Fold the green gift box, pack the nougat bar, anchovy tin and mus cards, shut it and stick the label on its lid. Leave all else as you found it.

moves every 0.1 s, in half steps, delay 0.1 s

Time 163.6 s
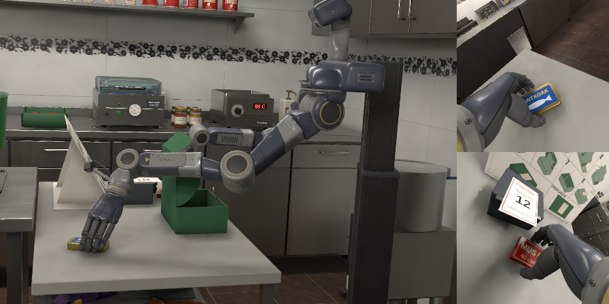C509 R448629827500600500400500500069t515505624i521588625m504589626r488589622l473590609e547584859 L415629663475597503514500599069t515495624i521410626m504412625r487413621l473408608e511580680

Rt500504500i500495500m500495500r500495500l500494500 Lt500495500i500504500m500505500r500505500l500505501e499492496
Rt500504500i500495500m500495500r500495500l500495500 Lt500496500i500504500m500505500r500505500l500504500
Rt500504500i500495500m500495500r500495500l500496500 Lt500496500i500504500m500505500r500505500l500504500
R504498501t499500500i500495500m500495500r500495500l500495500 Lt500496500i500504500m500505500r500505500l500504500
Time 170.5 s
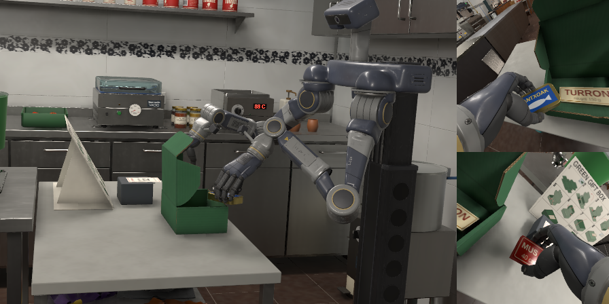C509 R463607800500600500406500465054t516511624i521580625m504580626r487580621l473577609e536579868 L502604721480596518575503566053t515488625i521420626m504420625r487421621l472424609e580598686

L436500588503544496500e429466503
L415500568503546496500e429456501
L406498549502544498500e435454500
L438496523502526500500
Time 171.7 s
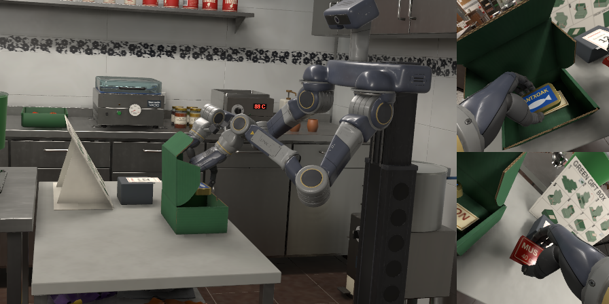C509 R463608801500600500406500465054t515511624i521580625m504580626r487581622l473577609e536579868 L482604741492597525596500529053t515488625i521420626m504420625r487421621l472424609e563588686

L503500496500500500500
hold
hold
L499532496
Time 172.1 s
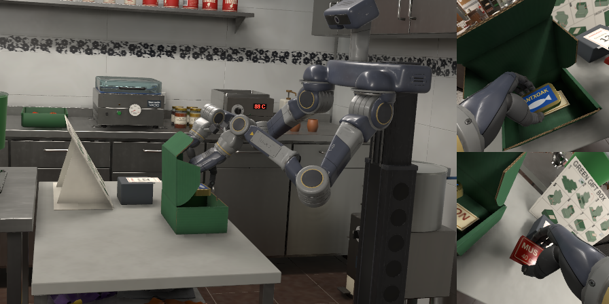C509 R463608801500600500406500465054t515511624i521580625m504580626r487581622l473577609e536579868 L481605741492597525596500529053t515488625i521420626m504420625r487421621l472424609e563589686

L495568493t502480497m501507499r500502501
L493580491
L493574491e523520506
L499554496i499511499r501503500e516510502
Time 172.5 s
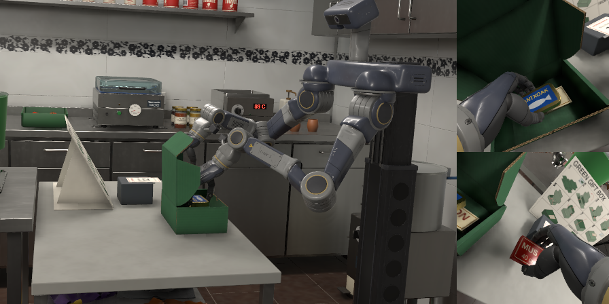C509 R463608801500600500406500465054t515511624i521580625m504580626r487581622l473577609e536579868 L480617740493597525596500529053t516488625i521420626m504420625r487421622l472424609e568593688

L502528498
L502510498
L502502498
hold
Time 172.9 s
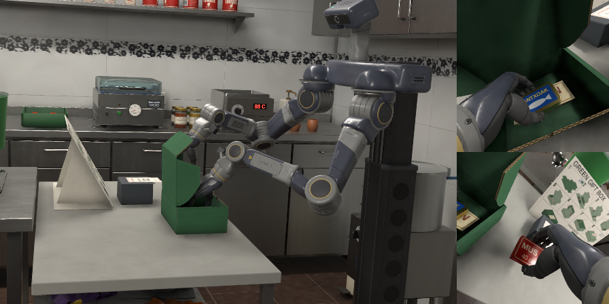C509 R463607801500600500406500465054t515511624i521580625m504580626r487581622l473577609e536579868 L479625739492597525596500529053t517488625i520420626m504420625r488421622l472424609e571595688

Rt501520497r500497500 Lt499480497r500503499
Lt499485498i500509499m500505499r500502500
Lt500495500i500503500m500502500r500501500
Lt500501500i500499500m500499500r500499500l500499500
Lt500502500i500497500m500497500r500497500l500497500
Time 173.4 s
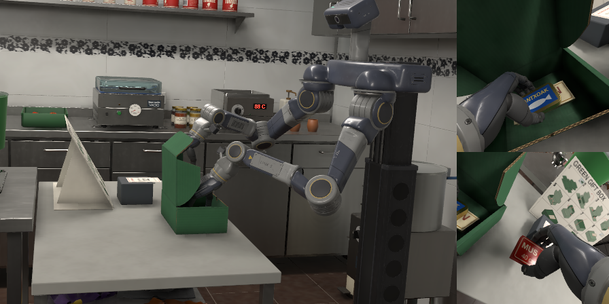C509 R463608801500600500406500465054t516511624i521580625m504580626r487580622l473577609e536579868 L479625739492597525596500529054t517489625i520420626m504420625r488421622l472424609e571595688

Lt500503500i500496500m500496500r500496500l500496500
Lt500503500i500495500m500495500r500495500l500495500
Lt499510500i500489500m500489500r500487500l500487499
Lt499512500i500488500m500487500r500485499l500485497
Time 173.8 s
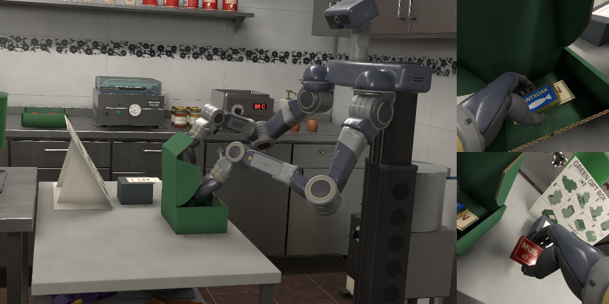C509 R463608801500600500406500465054t516511624i521580625m504580626r487580622l473577609e536579868 L479625739492597525596500529062t517492625i520415626m504416626r488416622l472419610e571595688

Lt498509500r500489499
Ll500494497
L502494500
L502474500
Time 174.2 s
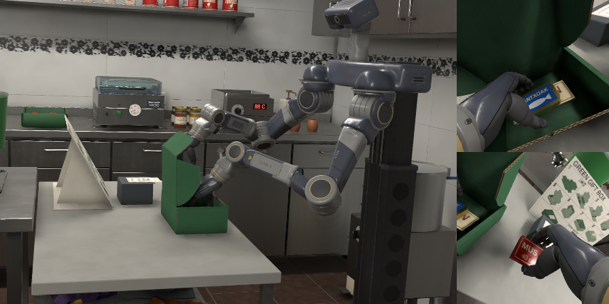C509 R463608801500600500406500465054t516511624i521580625m504580626r487580622l473577609e536579868 L479625739492597525596500529084t515503625i521404626m504404626r488403621l473407608e571595688

L504450499498504502500
L520430489492516511500
L533416481486532524500e526492459
L544414478486538528500e539492453
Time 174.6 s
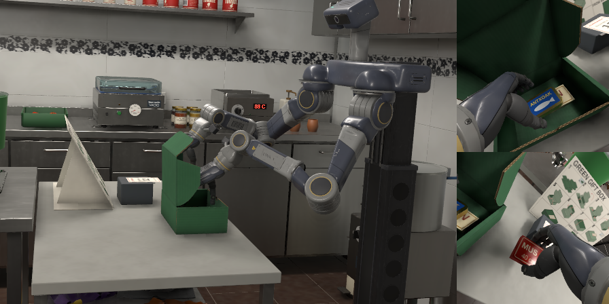C509 R463608801501600500406500465054t516511624i521580625m504580626r487580622l473577609e536579868 L482613737488597522598507521084t515503625i521404626m504404625r488403621l473406608e570593686

L550416477488540527500e545492454
L553420474492540525500e553492455
L552426465494538523500e561492455
L546434448499536522500e570488454
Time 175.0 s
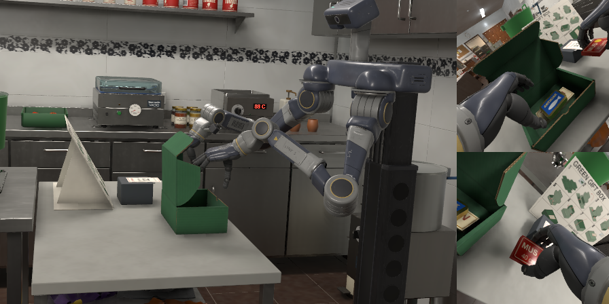C509 R463607800500600500406500465054t516511624i521580625m504580626r487580622l473577609e536579868 L492595732474595519595528490084t515503625i521404626m504404625r488403621l473406608e581592676

R509496495 L536446433503536521500
R544488476499502506500 L517456416505538519500
R580482453496504512500 L498460403508538517500
R588482436496504514500 L482460402512538516500
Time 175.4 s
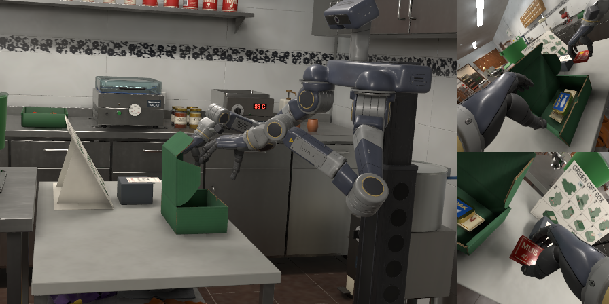C509 R469606797497600499406497466054t516511624i521580625m504580626r487580622l473577609e537580868 L497583717467590529584542465084t515503625i520404626m504404625r488403621l473406608e596589667

R582484427497504510500e494522471 L469462412514538516500
R569490417497504506500e470512457 L457466439512534514500
R556494409e451506438 L450470466510526512500
R541498403500502498500e439500420 L452478497509522507500
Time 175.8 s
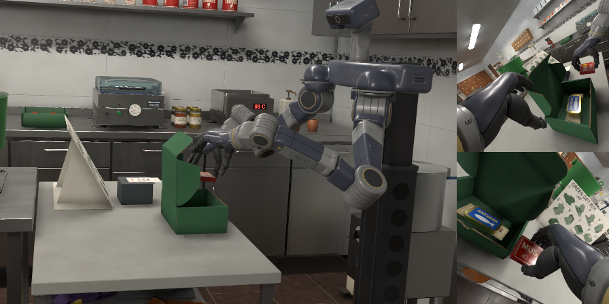C509 R486603780490599496405490469054t516511624i521580625m504580626r487580622l473577609e537586862 L489575700467583546567555449084t515503625i520404626m504404625r488403621l473406608e593582662

R525500399e435490409 L461486516509518505500
R506502396501502496500e436480403 L479494517505510505500
R485502397503502492500
R465502400504502488500
